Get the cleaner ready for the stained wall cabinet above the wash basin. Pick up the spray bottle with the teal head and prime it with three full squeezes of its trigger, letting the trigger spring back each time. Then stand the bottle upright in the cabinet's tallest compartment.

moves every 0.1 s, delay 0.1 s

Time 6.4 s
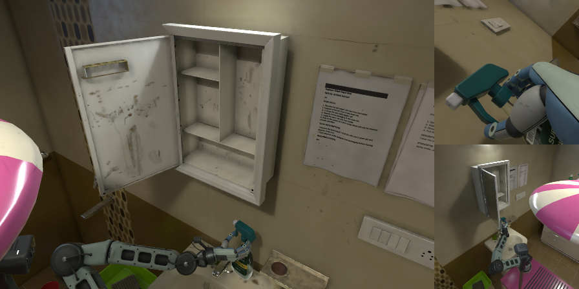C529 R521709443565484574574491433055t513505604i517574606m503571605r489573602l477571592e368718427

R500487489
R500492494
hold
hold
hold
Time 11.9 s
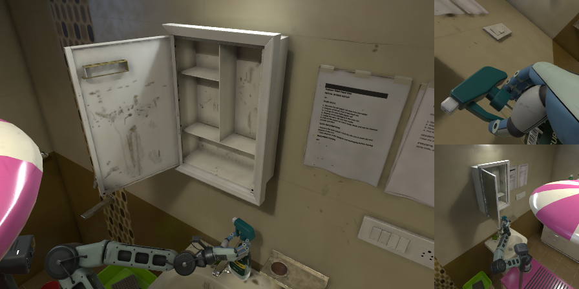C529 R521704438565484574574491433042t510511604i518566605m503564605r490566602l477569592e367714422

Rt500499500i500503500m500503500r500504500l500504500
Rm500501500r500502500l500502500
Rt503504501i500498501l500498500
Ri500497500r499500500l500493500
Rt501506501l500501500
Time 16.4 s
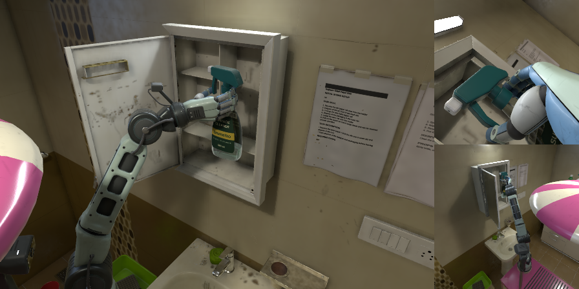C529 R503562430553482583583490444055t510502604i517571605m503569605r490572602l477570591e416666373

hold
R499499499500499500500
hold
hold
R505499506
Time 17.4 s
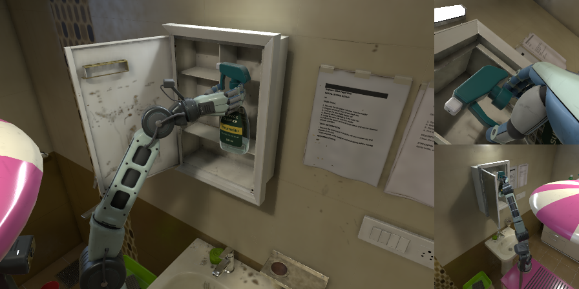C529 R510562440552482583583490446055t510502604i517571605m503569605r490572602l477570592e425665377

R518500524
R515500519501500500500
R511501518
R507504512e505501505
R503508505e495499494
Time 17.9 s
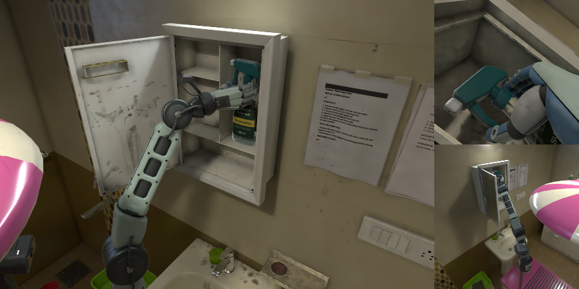C529 R519563451553481583583491445055t509502604i517571605m503569605r490572602l477570591e436665386

R501507500e491499492
R499504499e493499495
R499502499e496500497
hold
hold
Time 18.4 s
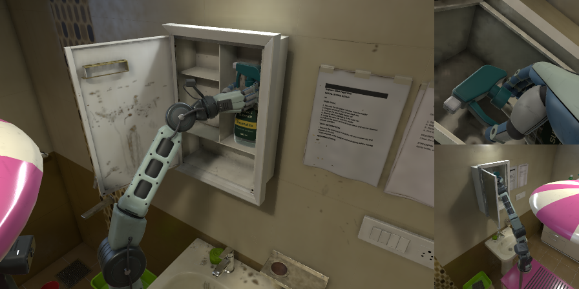C529 R520566454552481583583490446055t511503604i518571605m504569605r490572602l478570591e434665384

R499501499t499506500i500497500m500498500
R499502499t500502500i500499500m500499500l500499500
R499502499t499499500i500501500m500501500r500501500l500501500
Rt498498500i500502500m500502500r500503500l500501500
Rt498498500i500503500m500503500r500504500l499503500
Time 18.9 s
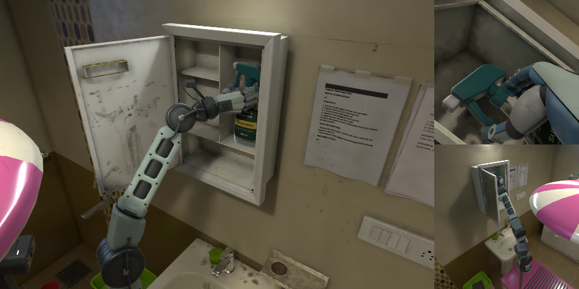C529 R520567454552481583583490446058t513501604i518572605m504571605r490573602l478571591e433665383

Rt498497500i500504500m500504500r500505500l500502500
Rt500494500i500508500m500510500r500507500l499509498
Rt500497500m499508500l499507498
Rt501500500i499504500
R498499498t501500500i499503500m500504500r500503500l499504498
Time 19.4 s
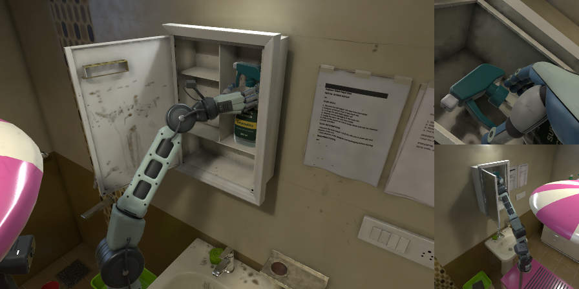C529 R520567454552481583583491445072t512495604i518580605m504579605r490580602l477579590e433665383

R493500491m500503500l500503499
R487501483i500502500m500503500r500503500
R481501473t500497500i500503500m500503500r500504500l500503499e470502487
R478500465t500499500i500502500m500502500r500502500l500502499
R475497460t500497500i500502500m500503500r500503500l500503498
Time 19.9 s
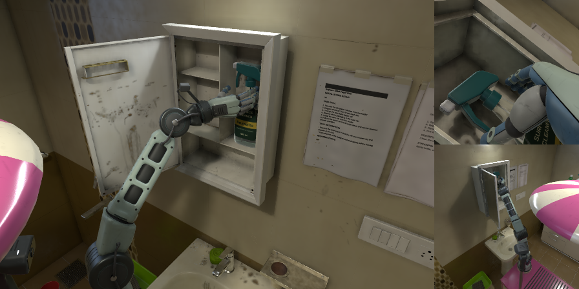C529 R516568448552481583583491446079t512493604i518585605m503585605r490586603l477584588e425665379

R477495459i500501500
R479494462t500498499i500502499m500503499r500503500
R481495466t500498500i500503499m500502500l499503498
R485496473m500502500
R488497479
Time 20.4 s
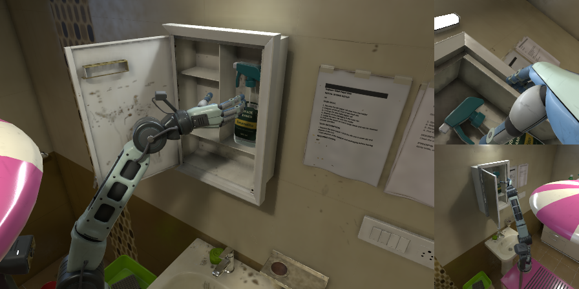C529 R504566427552481583583490445081t512490603i518588604m503589605r490590602l477585587e411667369

R493498487
hold
hold
hold
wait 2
R498499500
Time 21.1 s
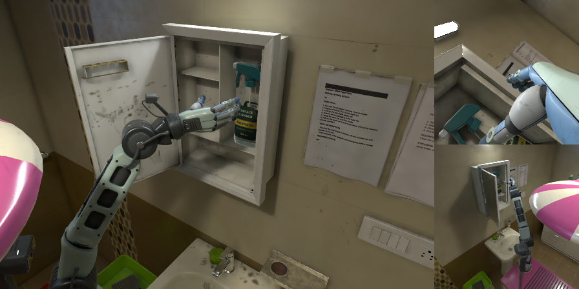C529 R501565422552481583583491445081t512489603i518589604m503590605r490590602l477585587e408667366

hold
R499499499
hold
hold
hold
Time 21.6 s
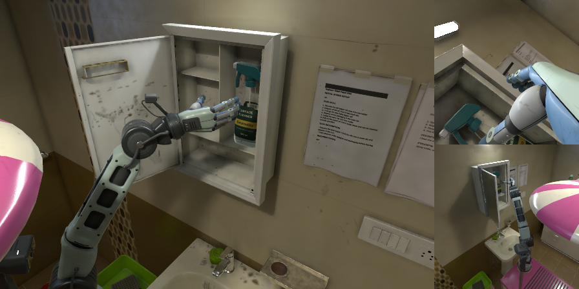C529 R501565422552481583583491445081t512489603i518589604m503590605r490590602l477585587e408667366

hold
hold
hold
hold
hold
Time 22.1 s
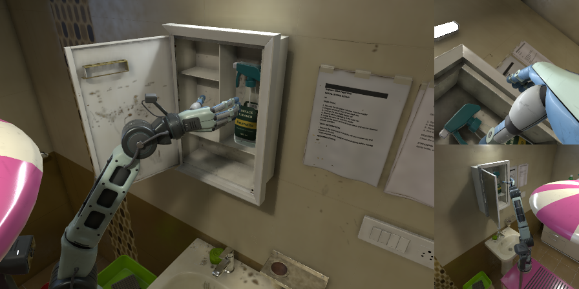C529 R501565422552481583583491445081t512489603i518589604m503590605r490590602l477585587e408667366

done
